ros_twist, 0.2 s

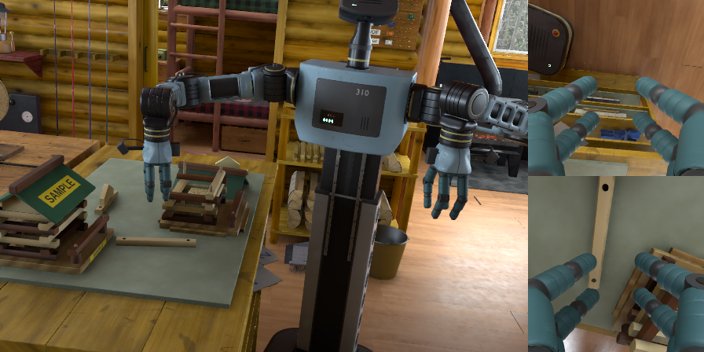R 532 -358 142, -1 0 -100, -80 -60 1, 32, tips 18 -24 131, 19 24 131, -19 24 131, -19 -24 131. L 505 287 236, 0 0 -100, 93 37 0, 32, tips 19 24 131, 19 -24 131, -19 -24 131, -19 24 131. Base. Camera 1575 269 629, -89 -31 -34, -35 93 8

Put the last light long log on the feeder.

right_twist: {linear: {x: 0.076, y: -0.023, z: -0.168}, angular: {x: 0.01, y: -0.02, z: -0.44}}
right_gripper: {position: 0.032}
right_thumb: {thumb_x: 0.000, thumb_y: 0.000, thumb_z: 0.000}
right_index: {index_x: 0.000, index_y: 0.000, index_z: 0.000}
right_middle: {middle_x: 0.000, middle_y: 0.000, middle_z: 0.000}
right_ring: {ring_x: 0.000, ring_y: 0.000, ring_z: 0.000}
left_twist: {linear: {x: 0.000, y: 0.000, z: 0.000}, angular: {x: 0.00, y: 0.00, z: 0.00}}
left_gripper: {position: 0.032}
left_thumb: {thumb_x: 0.000, thumb_y: 0.000, thumb_z: 0.000}
left_index: {index_x: 0.000, index_y: 0.000, index_z: 0.000}
left_middle: {middle_x: 0.000, middle_y: 0.000, middle_z: 0.000}
left_ring: {ring_x: 0.000, ring_y: 0.000, ring_z: 0.000}
cmd_vel: {linear: {x: 0.000, y: 0.000}, angular: {z: 0.00}}
